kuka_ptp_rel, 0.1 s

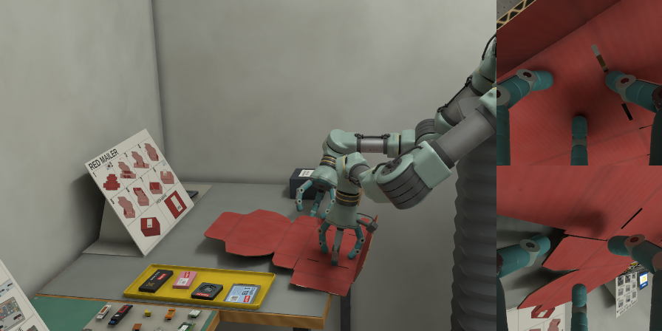R joints 31 20 -11 61 88 -89 -73, 592 -204 823, 28 61 -74, -14 79 60, 66, tips 0 -41 146, 35 21 146, -35 20 146. L joints 51 15 -81 84 73 -95 4, 495 36 801, 17 -2 -99, 6 100 -1, 61, tips 0 38 146, 33 -19 146, -33 -19 147. Torso joints 480. Base. Camera 335 1650 1520, 22 -93 -28, -97 -22 -5

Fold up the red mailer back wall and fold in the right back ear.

R: PTP_REL {A1 0.12, A2 -0.34, A3 -0.88, A4 1.45, A5 -1.79, A6 -0.51, A7 2.02}
R: GRIP(2.9)
R: SET_thumb({thumb_x 0.0, thumb_y -10.0, thumb_z 2.4})
R: SET_index({index_x 12.0, index_y 7.2, index_z 4.0})
R: SET_middle({middle_x -11.9, middle_y 7.2, middle_z 4.0})
L: PTP_REL {A1 0.21, A2 -0.31, A3 0.14, A4 -0.91, A5 1.02, A6 -0.09, A7 -0.69}
L: GRIP(62.0)
L: SET_thumb({thumb_x 0.0, thumb_y 1.0, thumb_z 1.0})
